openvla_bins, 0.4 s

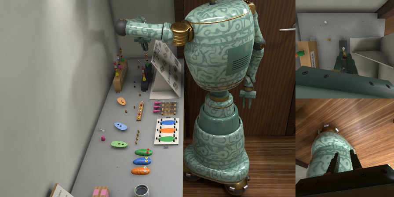R 732 61 2240, -2 97 24, 93 11 -36, 30. L -15 -342 2071, 19 65 73, 93 11 -34, 11. Base. Camera 1866, -11 -82 -56

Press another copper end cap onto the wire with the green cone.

128 128 128 128 128 128 70 130 127 130 127 128 128 0 128 128 128
